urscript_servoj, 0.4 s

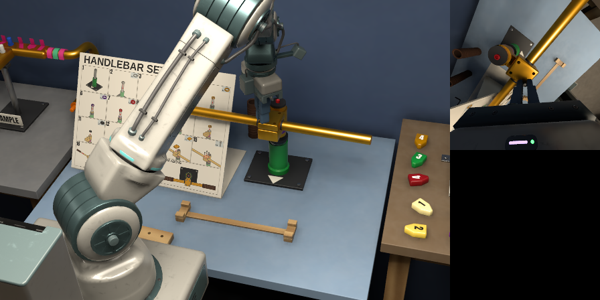R joints 42 42 41 99 -34 52 -118, 576 -119 1004, 0 0 -100, -75 -66 0, 9. Torso joints 606. Base. Camera -553 -461 1860, 73 28 -63, 31 -95 -6
servoj([0.7265, 0.7382, 0.7095, 1.7221, -0.5934, 0.9029, -2.0586])
rq_move(235)
set_torso([0.606])
set_base([0.000, 0.000, 0.0000])

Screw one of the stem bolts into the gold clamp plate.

servoj([0.5679, 0.6689, 0.4748, 1.7203, -0.4006, 0.8467, -1.2603])
rq_move(255)
set_base([0.000, 0.000, -0.0001])
